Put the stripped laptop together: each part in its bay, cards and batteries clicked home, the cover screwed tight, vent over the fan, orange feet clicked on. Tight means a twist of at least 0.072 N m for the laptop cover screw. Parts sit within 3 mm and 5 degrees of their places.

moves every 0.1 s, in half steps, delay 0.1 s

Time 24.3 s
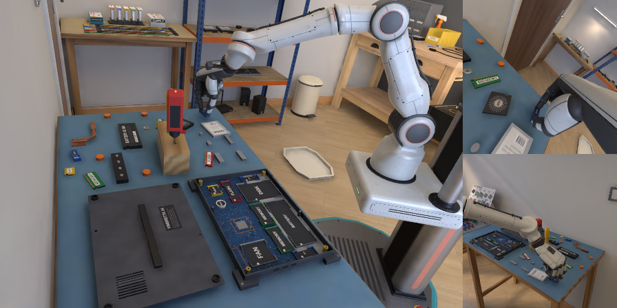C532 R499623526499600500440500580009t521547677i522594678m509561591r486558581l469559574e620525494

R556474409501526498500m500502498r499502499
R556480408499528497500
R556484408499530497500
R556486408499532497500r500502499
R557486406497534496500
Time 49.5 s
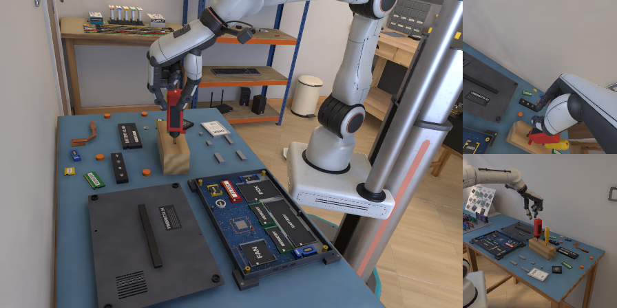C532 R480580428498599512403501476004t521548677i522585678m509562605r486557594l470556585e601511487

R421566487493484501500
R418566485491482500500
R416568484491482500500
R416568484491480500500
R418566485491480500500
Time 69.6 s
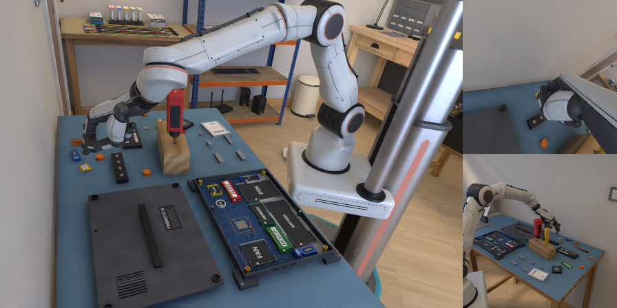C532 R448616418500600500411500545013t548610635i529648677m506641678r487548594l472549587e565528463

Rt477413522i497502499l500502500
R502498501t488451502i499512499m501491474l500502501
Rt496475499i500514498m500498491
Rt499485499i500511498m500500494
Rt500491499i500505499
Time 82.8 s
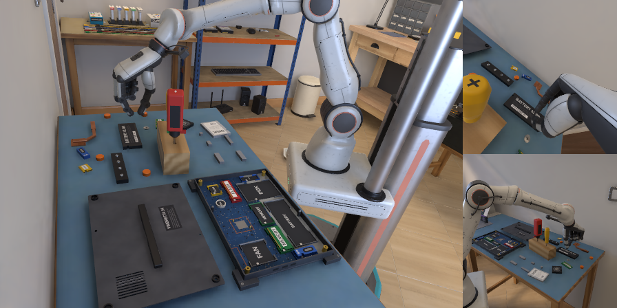C532 R445614485499600499411499454003t522547676i523581677m509562605r486557593l470556584e570520495

R516502522500514500500t500506498i500495498m500500499r500500499l501500499
R517502520500514500500t500501500i500501500m499500500r501500500l501500500
R517500520503514499500
R518500523503514499500m500500501
R519502523500514500500
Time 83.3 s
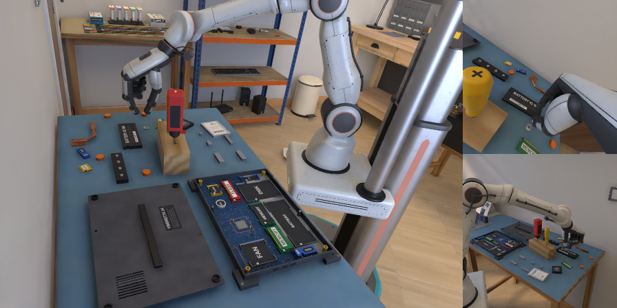C532 R449615491500600500406500466003t522548676i523584678m509562605r486557594l470556585e575517496

R518502523500514500500r499500500
R519502523500514500500
R519502525502514501500
R520504526503514499500
R520506526501514498500
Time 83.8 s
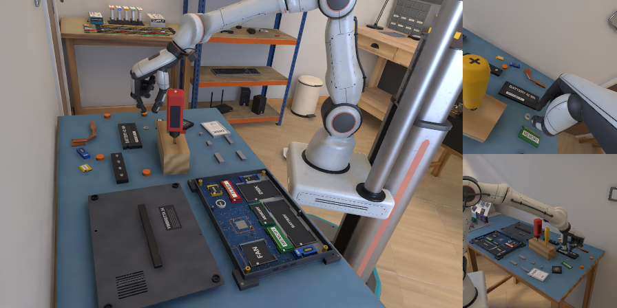C532 R453616497499600500402499479004t522548676i523584678m509562606r486557594l470556585e580515496

R520504526500512500500
R521508524500512500500
R518508523500510500500
R515510519501508498500
R512512515503506499500
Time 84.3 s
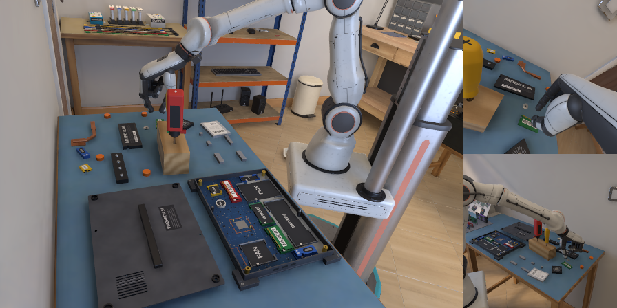C532 R458618504499600499400499490004t522548676i523584678m509562606r486557594l470556585e585514496

R510514512502504501500
R507514508500502500500
R504512505
R502508501
hold
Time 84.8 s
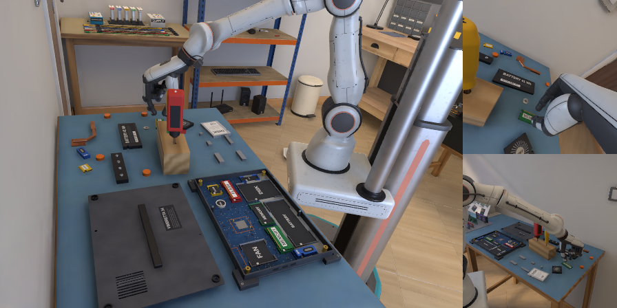C532 R460622506500600500400500493004t522548676i523584678m509562606r486557594l470556585e585514496

hold
hold
R503514499
R503530499500498500500
R503534499
R502524501
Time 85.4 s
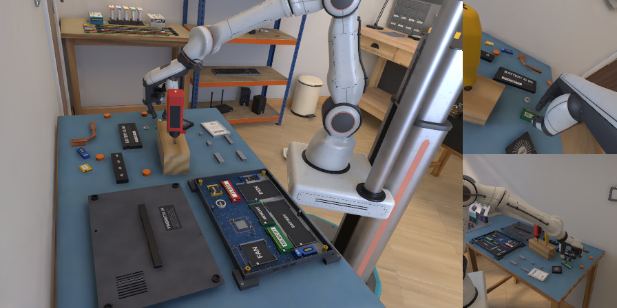C532 R460626505500600500400500492004t522548676i523584678m509562606r486557594l470556585e583514496

R502520501
R502514501
R502508501
hold
Rt499500500i499501500
hold
Rt499502500i499500500
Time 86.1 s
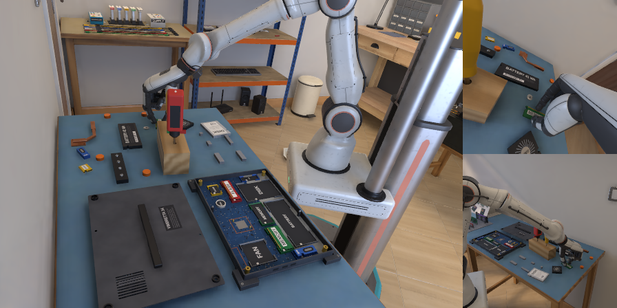C532 R460630506500600500400500492003t522548676i522584678m509562606r486557594l470556585e581515497

Rt500504500
hold
Rt500504500
Rt500505500
hold
Rt500506500
Rt499507499
Rt499508499
Rt500508499
hold
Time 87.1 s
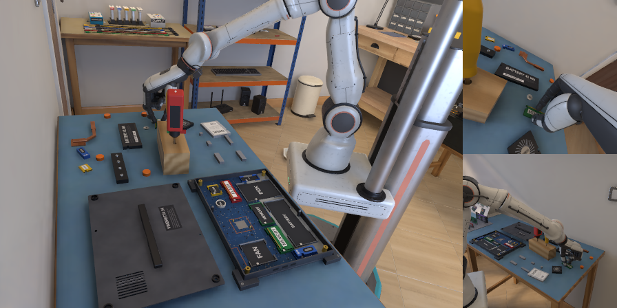C532 R460629506500600500400500492000t522552678i522585678m509562606r486557594l470556585e581515497

Rt500508497i501494498m500500499l500500499
Rt501516494i502485495m500500496r500501496l500500497
Rt502524491i504478492m500499495r500500496l501500496
Rt502523491i504477492m500500495r500500496l501501496
Ri504478492m500500495r500500496l501501496
Rm500500495r500501496l501501496
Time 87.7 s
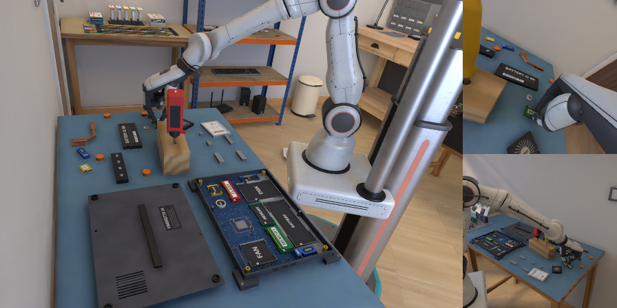C532 R460629506500600500400500492000t522556677i523582678m509562601r486557590l470556581e581515497

Rm500500496r500501496
Rm500500496r500501496l500501497
R505506498m500500496r500501496l500501497
R518486496
R534462491501498498500m500500496r500501497l500501497
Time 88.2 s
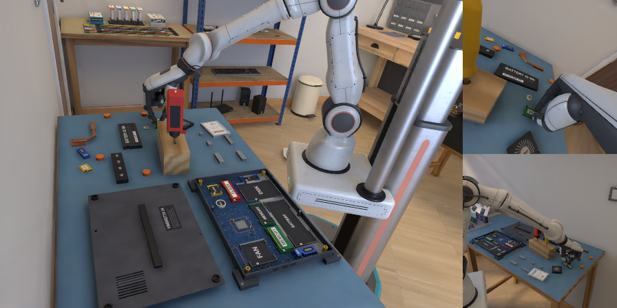C532 R460629506499600500400499492000t522556677i523582678m509562594r486558584l470558576e581515497

R556440484
R575432476500498500500m500501497r499502498l500501498
R584432467500496500500
R586436459
R585444452499496497500m500501499r500502499
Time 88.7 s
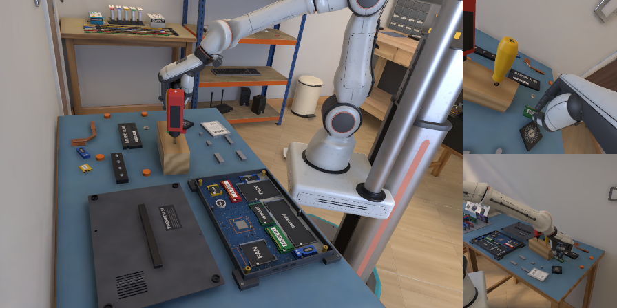C532 R475616500499600500400499490000t522556676i523582678m509563590r486560580l469559573e602511493

R583450444499494497500
R578458432500494496500
R574464421500494496500
R564474411
R554482404497496496500
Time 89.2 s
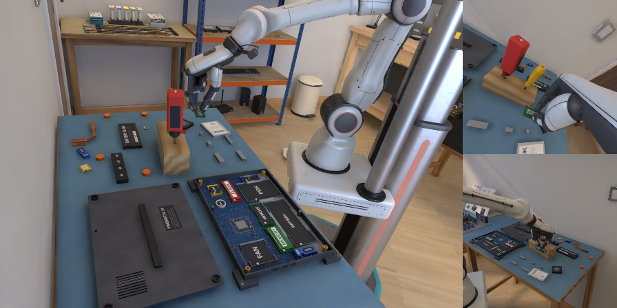C532 R496603484499600501401499486000t522556676i523582678m509564589r486561580l469559572e629513491

R549490397497494496500
R543498394497494496500
R538504391498494499500
R533508391498494499500
R533512391496494498500
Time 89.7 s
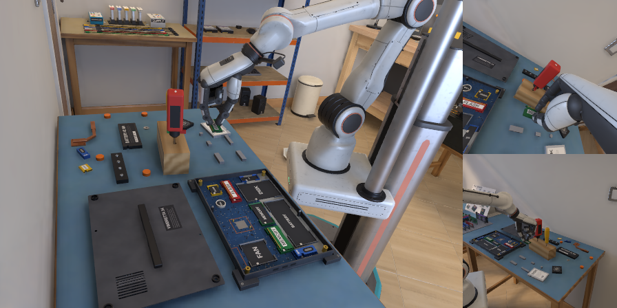C532 R509601456499600501402499482000t522556676i523582678m509564589r486561580l469559572e636515501

R535516392496494498500
R540520397
R544524397496496498500
R548528401496494498500
R555532407498494499500
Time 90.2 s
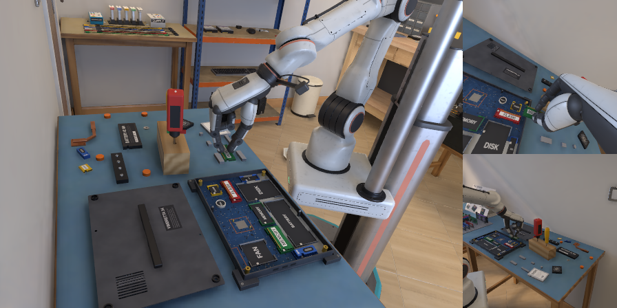C532 R518606428499600501402499478000t522556676i523582678m509564589r486561580l469559572e624513505

R564538411498496499500
R566540419496496498500
R565542430496496498500
R559544442
R546544458
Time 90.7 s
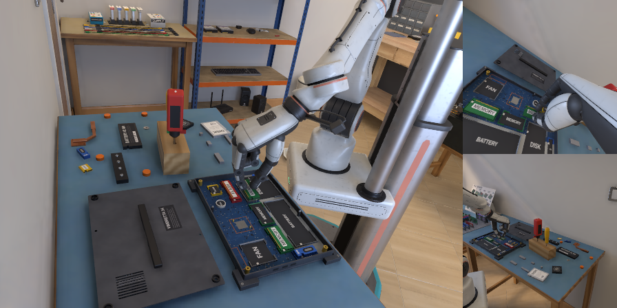C532 R534616405499600501403499475000t522556676i523582678m509564589r486561580l469559572e614511500

R530540477499498497500
R515524492
R505508498
R500498500
hold
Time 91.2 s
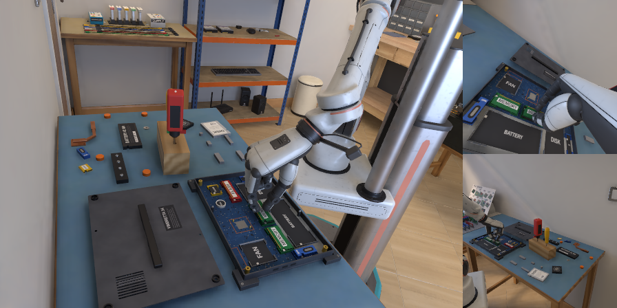C532 R541624399500600501403500474000t522556676i523582678m509564589r486561580l469559572e610510494

R499498502498500499500
hold
R501502503
R503506504500502500500
R503506504500504500500
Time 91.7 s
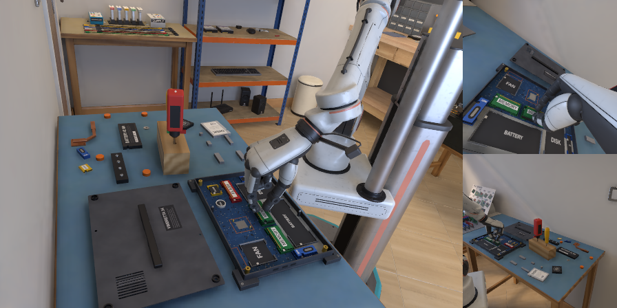C532 R541624399500600500403500474000t522556676i523582678m509564589r486561580l469559572e611510495

R502506505500504500500
R500504504
R501506503
hold
R501506503
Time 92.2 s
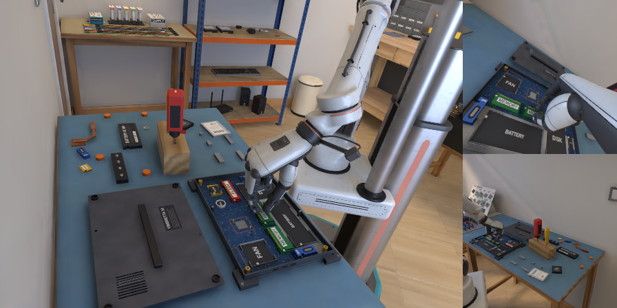C532 R542626399500600500403500476000t521556676i523582678m509564589r486561580l469559572e610510494

hold
hold
R501510503500498500500
R501516503
R500526504501502498500
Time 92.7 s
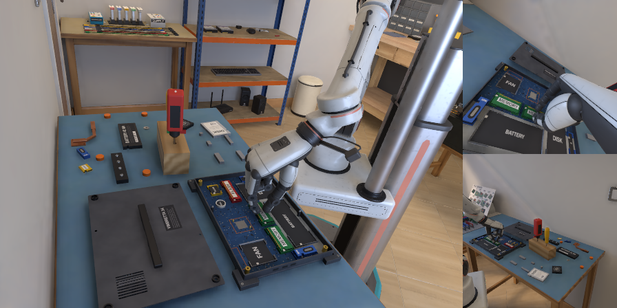C532 R542626399499600500403499475000t521555677i523582678m509564589r486561580l469559572e610510494

R500534504501506498500
R500544504
R500550504504498497500
R502552505
R502548505
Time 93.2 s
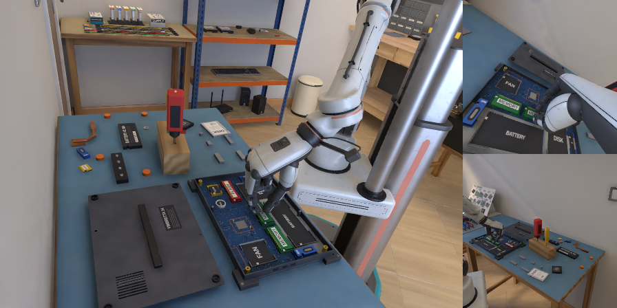C532 R541626399499600499403499477000t520554677i523581677m509564589r486561580l469559572e610510493

R502530505
R501508507
R502500505
R502496505500500500500
hold
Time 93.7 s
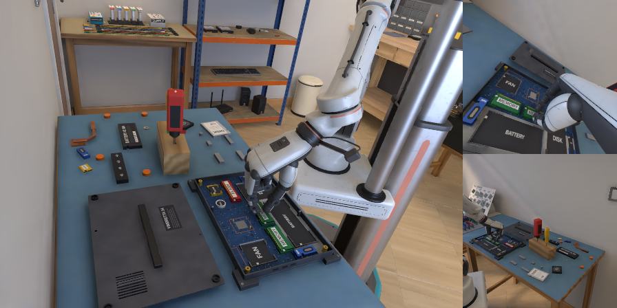C532 R542626399500600500403500476000t521555676i524581678m509564589r486561580l469559572e610511493

hold
R501496503
hold
Rt503523492
R501498503t502514495i501487495m500500503r500499502l501499502
R501500503t501496499i499502499m500499506r500498504l501499505
Rt501484500i498512500m500496512r500497512l502496508
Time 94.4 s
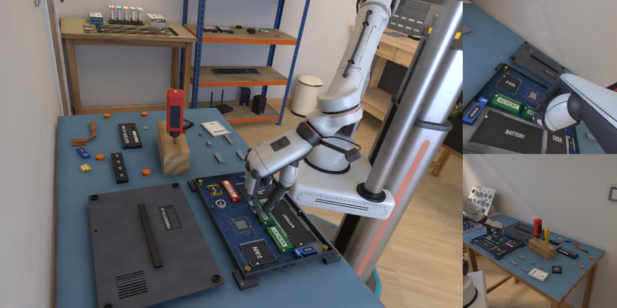C532 R542626399500600500403500476000t521556676i523582678m509564590r486561580l469559573e610510494

Rt501481500i498514500m499498512r500497510l501497509
R499496502t500482501
R499492502t500493500i499504500m499500503r500500503l500500504
R499484502t500499500m500500502r500500502
R497478501t500502500m500500502
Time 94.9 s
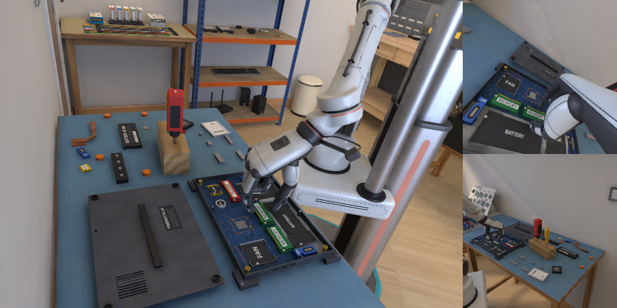C532 R542625399500600500403500476021t521536676i521595678m509562604r486557592l470555583e610510494

R478472495500504500500
R453472491498508499500
R424476490498516499500
R403480493498524499500
R392484496496530500500
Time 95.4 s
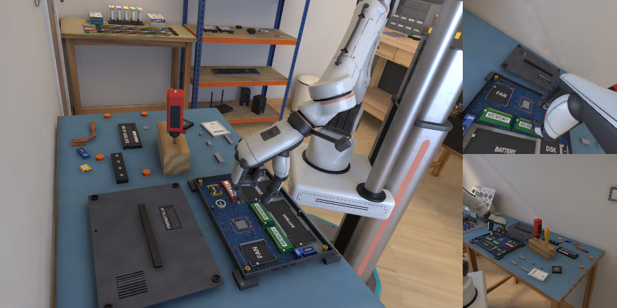C532 R532619398500600500402500483019t521538676i521595678m509561605r486557593l470555584e609510491

R390488504495534502500
R390490513496536503500
R392490519495538504500
R397492526495538504500
R398490533495540504500
